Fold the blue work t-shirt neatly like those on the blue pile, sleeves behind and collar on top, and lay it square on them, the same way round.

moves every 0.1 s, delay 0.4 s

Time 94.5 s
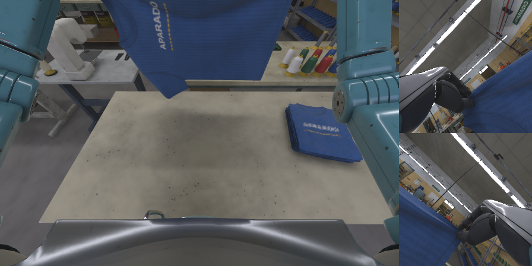C554 R580513415500562579500421562000t516534625i522549625m502547625e586544304 L424513416501562579500579438002t515467625i522451625m505450625e408538301 E500554

hold
hold
hold
hold
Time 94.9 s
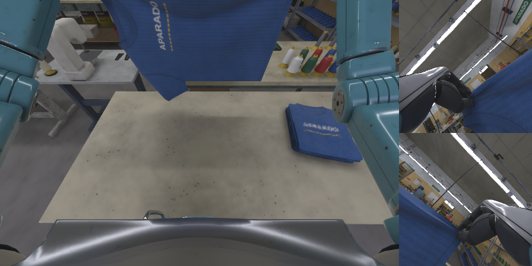C554 R580513415500562579500421562000t516534625i522549625m502547625e586544304 L424513416501562579500579438002t515467625i522451625m505450625e408538301 E500554

hold
hold
hold
hold
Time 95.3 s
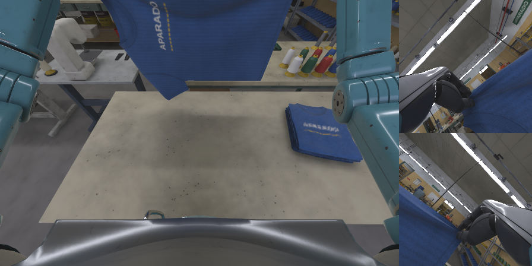C554 R580513415500562579500421562000t516534625i522549625m502547625e586544304 L424513416501562579500579438002t515467625i522451625m505450625e408538301 E500554

R500504499 L499503499
R500508498499500499500 L499507498499499500500
R501513496 L499512497498499500500
R500516494498500500500 L500515495498500500500
R500519491497500500500 L500519491498500500500
R500520488497500500500 L499520488497500500500
